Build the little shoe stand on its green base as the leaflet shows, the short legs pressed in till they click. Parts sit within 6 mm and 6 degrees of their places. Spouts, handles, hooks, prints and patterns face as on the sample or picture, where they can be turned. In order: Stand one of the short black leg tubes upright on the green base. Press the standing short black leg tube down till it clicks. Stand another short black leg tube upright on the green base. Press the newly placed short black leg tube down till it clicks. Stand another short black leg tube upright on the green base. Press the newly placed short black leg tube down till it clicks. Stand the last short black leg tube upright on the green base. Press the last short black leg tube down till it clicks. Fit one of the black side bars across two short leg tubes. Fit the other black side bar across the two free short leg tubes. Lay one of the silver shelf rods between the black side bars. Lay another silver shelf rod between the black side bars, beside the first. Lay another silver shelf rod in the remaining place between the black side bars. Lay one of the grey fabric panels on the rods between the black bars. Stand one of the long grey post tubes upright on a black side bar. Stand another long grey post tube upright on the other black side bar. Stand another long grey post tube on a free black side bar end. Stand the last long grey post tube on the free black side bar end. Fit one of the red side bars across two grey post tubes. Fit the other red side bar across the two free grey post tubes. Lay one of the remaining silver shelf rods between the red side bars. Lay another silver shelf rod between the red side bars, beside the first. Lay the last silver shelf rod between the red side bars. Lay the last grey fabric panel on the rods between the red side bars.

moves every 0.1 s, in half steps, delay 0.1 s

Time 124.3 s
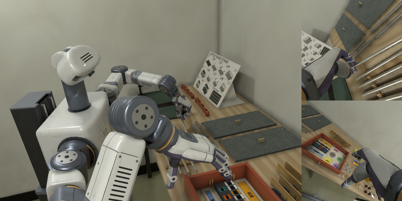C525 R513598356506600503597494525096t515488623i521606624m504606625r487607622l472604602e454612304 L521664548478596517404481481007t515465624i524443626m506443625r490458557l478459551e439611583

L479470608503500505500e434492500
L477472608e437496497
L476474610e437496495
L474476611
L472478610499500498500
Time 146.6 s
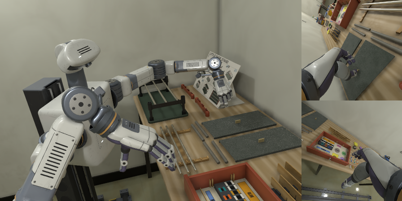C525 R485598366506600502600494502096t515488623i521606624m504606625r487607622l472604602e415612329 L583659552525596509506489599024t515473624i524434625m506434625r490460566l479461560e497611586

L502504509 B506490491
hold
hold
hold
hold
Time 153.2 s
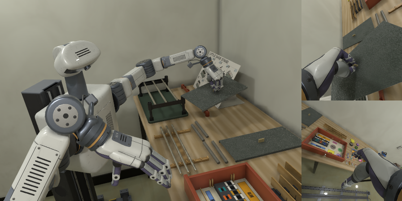C525 R483598358506600501600494499096t515488623i521606624m504606625r487607622l472604602e412611322 L571641573509597522440488579000t515461623i524447626m506447624r490458556l478458551e479609592

Re501500498 L409468568506468500500e415524529
L408474570506468500500e416530520
L408478572504468499500e417532516
Re502500501 L409482573502468499500e416528512
L409488574503468497500e415528508
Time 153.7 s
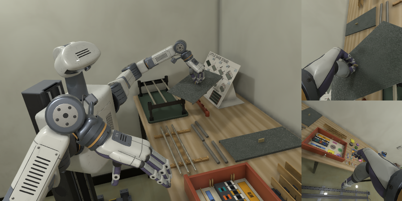C525 R483598358506600501600494499096t515488623i521606624m504606625r487607622l472604602e411611322 L548634590503596528420486559000t515461623i524447626m506447624r490457556l478458551e457615598

L410492577503468497500e414526503
L410494577503468497500e419526499
L410498579501468496500e419526494
L412502579500466494500e424530489
L411506581500466494500
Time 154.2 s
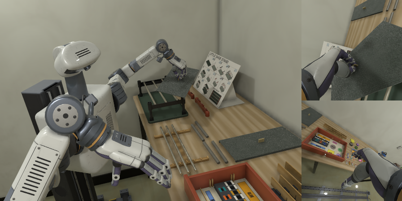C525 R483598358506600501600494499096t515488623i521606624m504606625r487607622l472604602e412611322 L523633612499595530406489531000t515461623i524447625m506447624r490457556l478458551e432624598

L414512580498466493500
L416518580498464493500
L420528580496462493500e437526479
L422538580496462493500t508453467i492529482m498524484e446532477
L433550571494464492500
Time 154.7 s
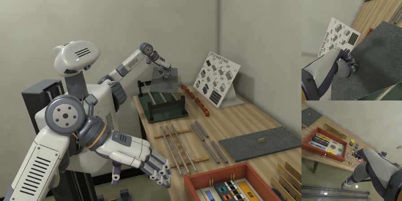C525 R483598358506600501600494499096t515488623i521606624m504606625r487607622l472604602e412612322 L502639631496596526400496501000t515461623i524447625m506447624r490457556l478458551e415630593

L447558556494468492500
L467560537493474494500
L482554520495480495500
L493538509497488497500
L498520501
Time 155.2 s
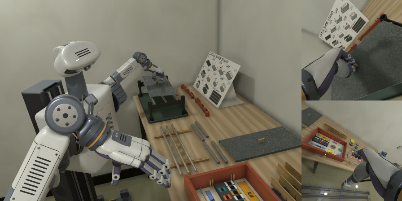C525 R483598358506600501600494499096t515488623i521606624m504606625r487607622l472604602e412612322 L494652640496598520402500480000t515461623i524447625m506447625r490457556l478458551e408637588

L500504500500498500500
hold
hold
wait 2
L500506500500500492500
L500514500500500484500e491538481
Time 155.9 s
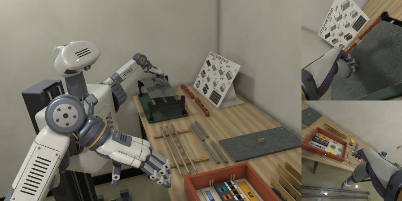C525 R483598358506600501600494499096t515488623i521606624m504606625r487607622l472604602e412612322 L494653640496598520402501480000t515461623i524447625m506447625r490457556l478458551e408637588

L498522499500500485500
L500522500
L500520500
L500518500
L500514500
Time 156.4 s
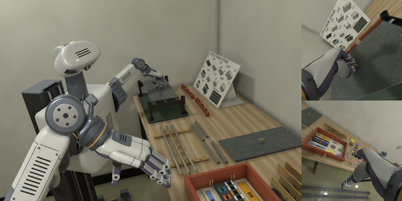C525 R483598358506600501600494499096t515488623i521606624m504606625r487607622l472604602e412612322 L494658640504598520402508480000t515461623i524447625m506447625r490457556l478458551e407643585

L500512500
hold
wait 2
Lt506462478i494523487m498519489
Lt502486495i498508497m499507497
L500498500t500501500i500499500m500499500
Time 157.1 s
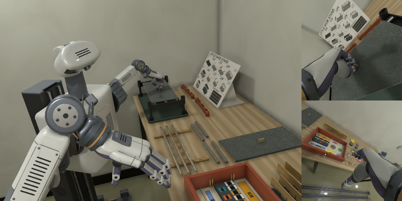C525 R483598358506600501600494499096t515488623i521606624m504606625r487607622l472604602e412612322 L494660640504598520402508480000t515462623i524447626m507446625r490457556l478458551e406644584

L500494500t500503500i500497500m500497500
L500484500t500504499i500495499m500495499
L501472498t500512500i500485500m500487500r500502504l500501504
L501458498499508502500i500487499m500489500r500501504l500501503
L501448496501516504500t500507501i500492500r500502507l501502506
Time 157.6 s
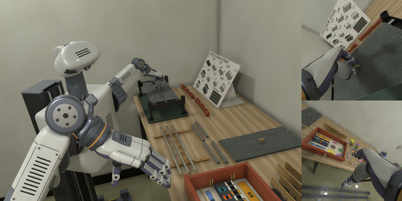C525 R483598358506600501600494499096t515488623i521606624m504606625r487607622l472604602e412612322 L494656640504598520402508480018t515470624i524437625m506437625r490458558l478459552e406643585

L505444491499528510500i500499500m500498500r500500504l500500503e525468523
L509444482498540514500t500499500r500500503l500499503
L515450467498550516500t500499500r500500502l500500502
L521460454497554518500r500500502
L524470442497556518500
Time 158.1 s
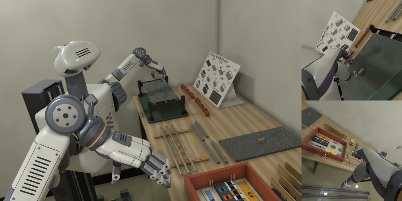C525 R483598358506600501600494499096t515488623i521606624m504606625r487607622l472604602e412611322 L496643635500598519401498511026t515474624i524433625m506433625r490459564l478460558e412634591

L528480435495558517500r500500502l501500501
L531490426493558517500r500501501l501500501
L535498418492558514500r500501501
L537506411492558514500l500501501e550490514
L538510407490558512500e546482513
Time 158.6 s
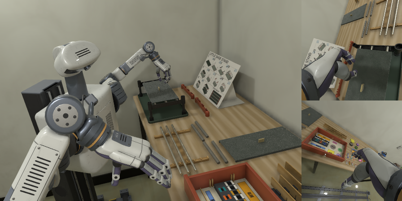C525 R483598358506600501600494499096t515488623i521606624m504606625r487607622l472604602e412611322 L503640617495599515419487557026t515474624i524433625m506433625r490460566l479460559e423626596

L542516402490558512500e544472512
L542520400489558511500
L544526394489560509500
L544526392487558509500
L546530386488558507500
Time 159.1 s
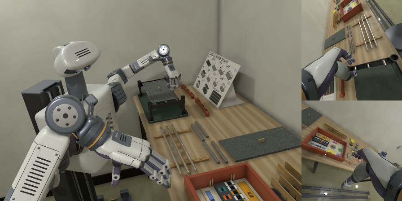C525 R483598358506600501600494499096t515488623i521606624m504606625r487607622l472604602e412612322 L515645589492599510463488592026t515474624i524433625m506433625r490460566l478461560e438621599

L544532384488558507500
L544534384488558505500
L547536382489558503500
L547538380489560503500
L546540380489558501500
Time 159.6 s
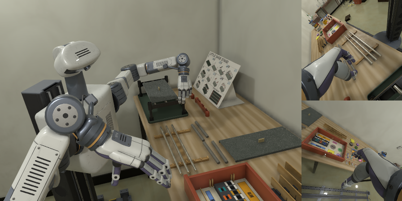C525 R483598358506600501600494499096t515488623i521606624m504606625r487607622l472604602e412612322 L526653563491599505508495600026t515474624i524433625m506433625r490460566l478461560e455616599

L546540380489558501500
L546542380490558499500
L545542382492560500500
L545544382492560498500e620482427
L542546385493560496500e616486418
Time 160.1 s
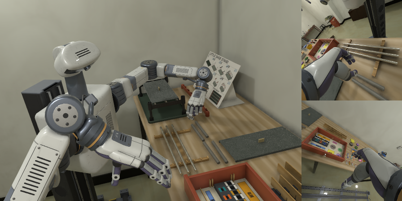C525 R483598358506600501600494499096t515488623i521606624m504606625r487607622l472604602e412612322 L538664530492600502561503580026t515474624i524433625m506433625r490460566l478461560e490610585

L540544391493558496500
L537548396495560495500
L534548408496558493500
L526548426498552493500
L519544445498546493500e548510430
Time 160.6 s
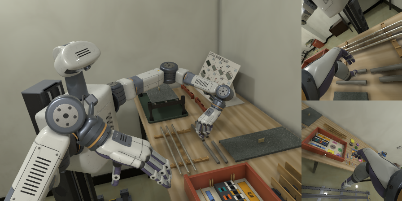C525 R483598358506600501600494499096t515488623i521606624m504606625r487607622l472604602e412611322 L547675508497600500589503545026t515474624i524433625m506433625r490460566l478461560e510610567

L511536468499536496500e533500447
L505528483499528496500e522498465
L502516494501516496500e507498481
L501506498501506498500
hold
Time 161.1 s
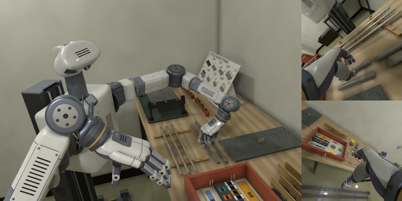C525 R483598358506600501600494499096t515488623i521606624m504606625r487607622l472604602e412612322 L549682501500600501598500521026t515474624i524433625m506433625r490460566l478461560e518611554

hold
hold
L499516502
L499530502
L500538500
L502532499498500499500
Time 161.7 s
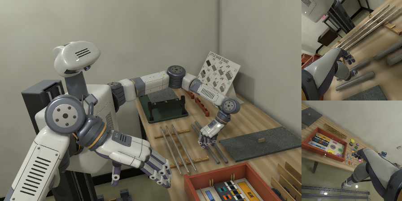C525 R483598358506600501600494499096t515488623i521606624m504606625r487607622l472604602e412612322 L549686502500600501598500521026t515474624i524433625m506433625r490460566l478461560e518613554

L500526500
L499518502
hold
L500504500
hold
hold
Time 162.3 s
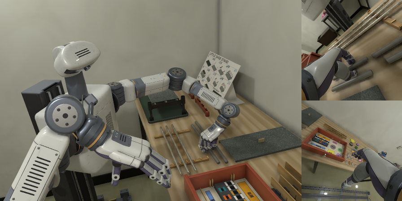C525 R483598358506600501600494499096t515488623i521606624m504606625r487607622l472604602e412612322 L549690501500600500598500522026t515474624i524433625m506433625r490460566l478461560e519615554

Lt500496500i500505500m500504500
hold
Lm500504500
Lt500496500i500505500m500504500
Li500505500m500504500
Lt500496500i500505500m500504500
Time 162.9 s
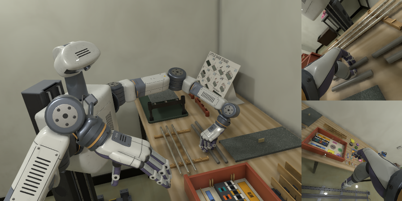C525 R483598358506600501600494499096t515488623i521606624m504606625r487607622l472604602e412612322 L549690501500600500598500522015t515470624i524439626m506439625r490460566l478461560e519615554

Lt500496500i500506500m500504500
L502504501t499500500m500505500
Lt500494498i499504498m500502499l501500499
Lt501487495i498506497m500504497r500500497l501500497
Lt502480493i498507496m499505496
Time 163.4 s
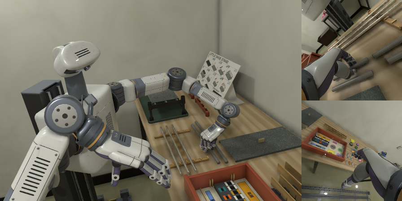C525 R483598358506600501600494499096t515488623i521606624m504606625r487607622l472604602e412612322 L549690501500600500598500522012t515469624i524442625m506442625r490460565l479461559e519615553

Lt502482494i498507497r500500497
L500502500i498508497m499507497r500500497l501499497
L500500500t502484495
L500492500r500500497
L500480500r500499497l500500498
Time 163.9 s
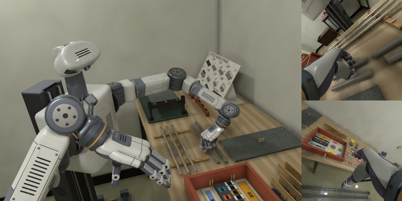C525 R483598358506600501600494499096t515488623i521606624m504606625r487607622l472604602e412612322 L549690501500600500598500521011t515467624i523442625m506441624r490460561l479460555e519615554

L501468511501500496500
L504460530504502493500r500499497l500500498e489474524
L505458549507506483500e476466541
L505458566512510470500e466462555
L503460580519514460500r500499499l500499499e452460568
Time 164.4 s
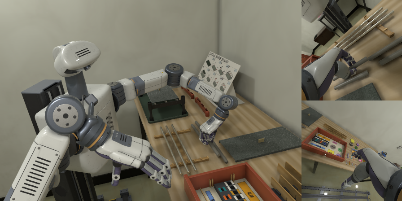C525 R483598358506600501600494499096t515488623i521606624m504606625r487607622l472604602e412612322 L551681510511599504598488518011t515467624i523442625m506441625r490459557l479460552e514609561

L502456592523514453500
L499454601526514449500
L499454610526512449500m500507497r499499499l500499499
L497456615530512452500
L494456619531510455500
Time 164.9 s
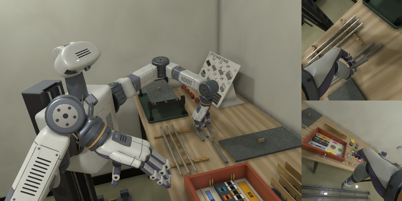C525 R483598358506600501600494499096t515488623i521606624m504606625r487607622l472604602e412612322 L552671533548586519587451502011t515467624i523442625m506441625r490458556l478459551e501604577

L492456620531508457500
L491458624531504457500
L488460625531504461500
L486460627533502463500
L484462624532500467500
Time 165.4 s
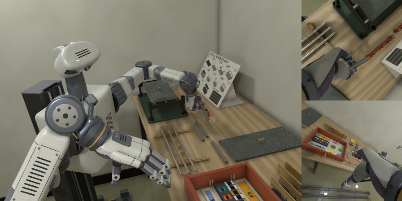C525 R483598358506600502600494499096t515488623i521606624m504606625r487607622l472604602e412612322 L550659564575556535564426480011t515467624i523442625m506441625r490458556l478458551e476611593

L482462626533500470500
L480462625533500472500e396540517
L478464625534498476500e399538512
L476466626533498478500e406532503
L474466626532498482500e409522500
